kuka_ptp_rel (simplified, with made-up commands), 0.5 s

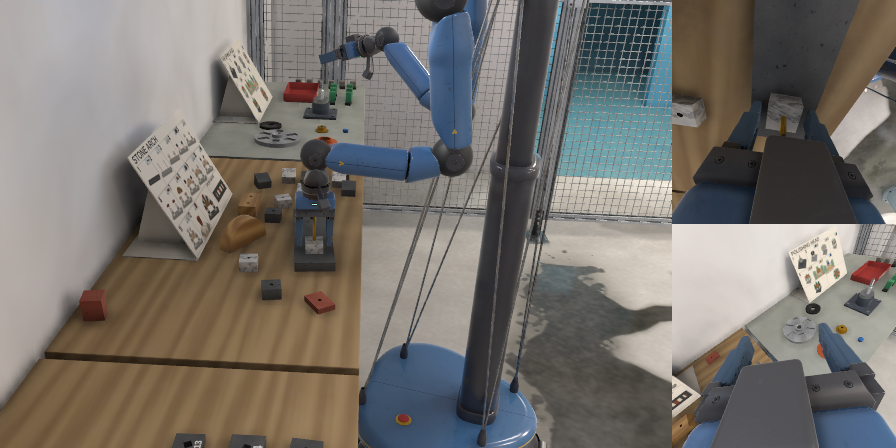R joints 23 -8 137 1 -61 -1, 508 -392 367, 86 -34 -37, -37 -93 0, 94. L joints 17 -16 111 0 -95 -86, 327 293 55, 0 0 -100, -93 -37 0, 62. Torso joints 832. Base. Camera -150 1674 796, 26 -86 -43, -95 -31 3

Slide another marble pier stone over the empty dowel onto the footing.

R: PTP_REL {A1 -0.04, A2 0.05, A3 -0.06, A4 -0.04, A5 -0.01, A6 0.03}
L: PTP_REL {A1 -16.46, A2 1.45, A3 3.44, A4 0.04, A5 -4.98, A6 19.66}
